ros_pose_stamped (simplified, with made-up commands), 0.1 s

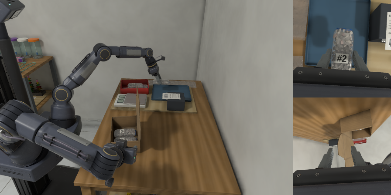R 583 -175 171, 2 87 -49, -100 4 2, 45. L 581 593 118, 42 5 -91, 13 -99 0, 52. Base. Camera 791 -771 741, -19 85 -48, 98 22 0
right_pose: {position: {x: 0.5825, y: -0.1748, z: 0.1712}, orientation: {x: -0.596, y: 0.624, z: 0.356, w: 0.358}}
right_gripper: {position: 0.0446}
left_pose: {position: {x: 0.5812, y: 0.5933, z: 0.1184}, orientation: {x: -0.974, y: -0.063, z: -0.217, w: 0.013}}
left_gripper: {position: 0.0520}
base: {forward: 0.0000, left: 0.0000, turn_left: 0.000}

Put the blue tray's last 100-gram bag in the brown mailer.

right_pose: {position: {x: 0.5822, y: -0.1753, z: 0.1713}, orientation: {x: -0.596, y: 0.624, z: 0.356, w: 0.358}}
left_pose: {position: {x: 0.5570, y: 0.5475, z: 0.1255}, orientation: {x: -0.973, y: -0.076, z: -0.216, w: 0.016}}
left_gripper: {position: 0.0483}
